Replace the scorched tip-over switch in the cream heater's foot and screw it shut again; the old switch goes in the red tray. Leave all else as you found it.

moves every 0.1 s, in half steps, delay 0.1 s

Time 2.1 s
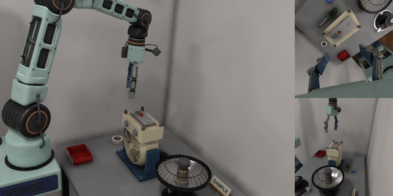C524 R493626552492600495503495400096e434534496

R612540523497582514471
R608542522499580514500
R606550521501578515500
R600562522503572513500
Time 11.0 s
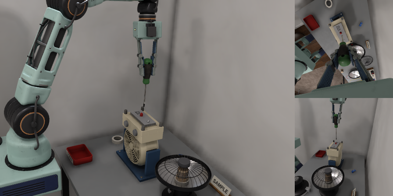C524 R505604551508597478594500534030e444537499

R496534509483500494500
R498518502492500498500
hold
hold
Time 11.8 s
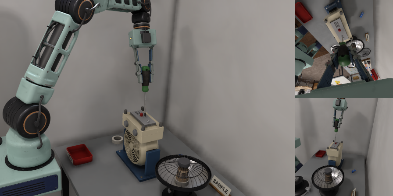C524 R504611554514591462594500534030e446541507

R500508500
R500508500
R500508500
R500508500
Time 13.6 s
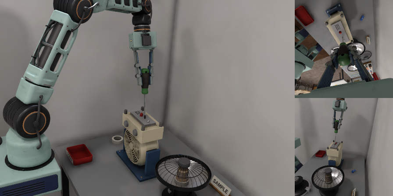C524 R504614554512593467594500534031e446540505

R503506497523500509500
R502506498521500509500
R500506498513500505500
R502506498503500503490
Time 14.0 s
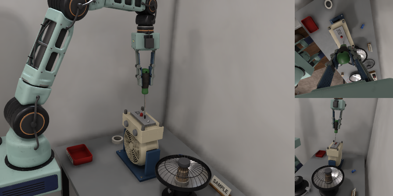C524 R504614553506599485594500534031e444537497

R500506500500500500500
hold
hold
hold
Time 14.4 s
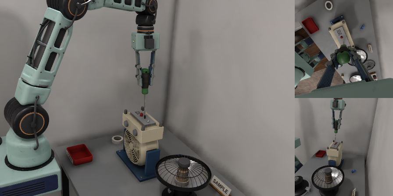C524 R504614553506599486594499534030e443536497

hold
R502486498500504502500
R505468497500512502500
R507470495502540500500
R512486492504572501500
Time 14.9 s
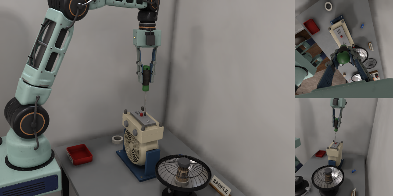C524 R505610552504599485596500526030e444537497

R516496491504594501500
R519498490504606499500
R513498487505612497500
R508498483505614495500
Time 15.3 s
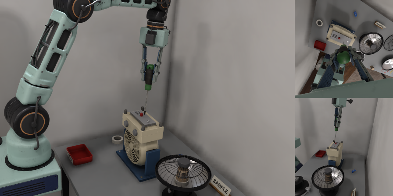C524 R508609550495599490589500455030e447538498

R504496482503614495500
R501498484503612495500
R499498487501612494500
R496498491501614496500
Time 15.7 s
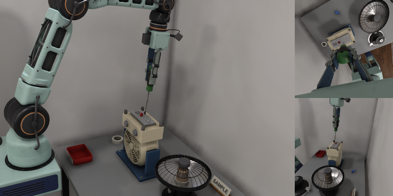C524 R509609547494600498524500403030e444536496

R493498494499612496500
R493498494497614495500
R492498498497616495500
R494500501495614495500
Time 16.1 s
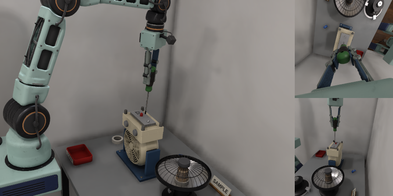C524 R508608545498600501441500419030e439534493

R497500503495602497500
R499500506494592499500
R499498504496566499500
R500498502498540500500
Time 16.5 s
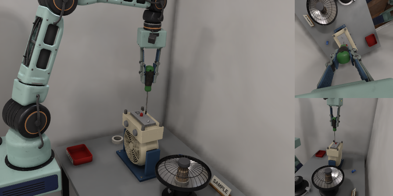C524 R507608546500600498402500479030e436534495

R498498500500520500500
hold
R500500500
R500500500500500500500
R500500498
R506504489
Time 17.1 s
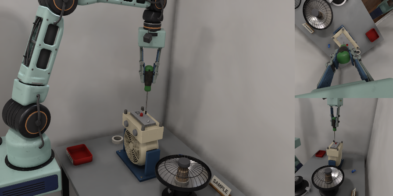C524 R507608546500600498400500492030e436534495

R511508480
R511510476
R511510480
R506512489
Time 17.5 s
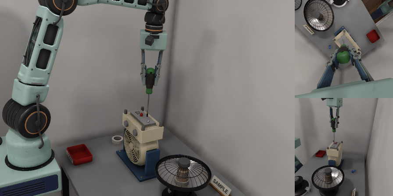C524 R509610543500600498400500492030e437534494

R503512497
R500510500
R500510500
R500510500
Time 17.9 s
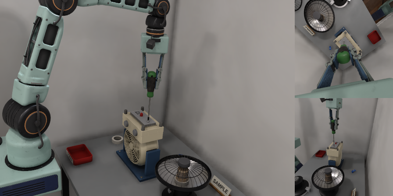C524 R510612541500600498400500492030e437534494

R500508500
hold
hold
R500508500500454500500
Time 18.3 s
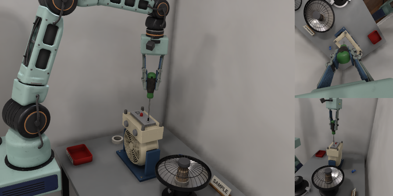C524 R510613541500600498400500492030e437534494

R500508500500404500500
R498508500500386500500
R500506500500386500500
R500506500500384500500
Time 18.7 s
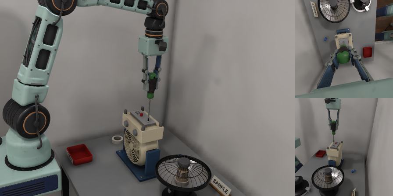C524 R510613541501600498419500441030e437534493

R500506498500386500500
R500506498500384500500
R500506498500384500500
R500506500500386500500
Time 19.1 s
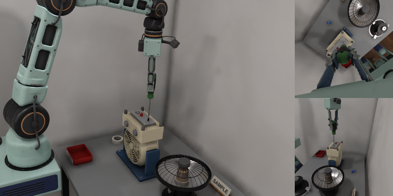C524 R509613541502600500505500400030e437533490

R502506500500388500500
R502506500500384500500
R502506500500386500500
R502506500498388500500
